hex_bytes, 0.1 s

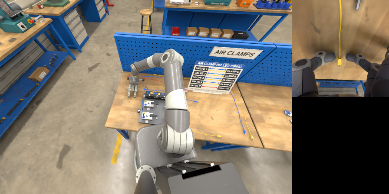R -141 891 661, -20 98 -4, -2 -4 -100, 26, tips 0 -25 157, 30 125 157, 0 24 160, -30 125 157. Base. Camera 895, 0 85 52, 100 0 0

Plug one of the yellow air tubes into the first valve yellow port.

800800800800800800E0D80080D8008008008008007F3800800800800800800800
